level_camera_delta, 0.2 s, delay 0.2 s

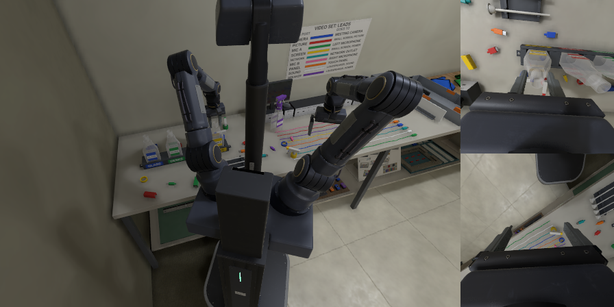R 385 651 798, 0 100 0, -97 0 24, 110. L -107 784 1066, 0 100 1, -96 0 -28, 42. Base. Camera 970, -2 69 73, 100 3 0

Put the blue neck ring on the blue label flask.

R500500500500500500500 L503474500500501500513 B500500500
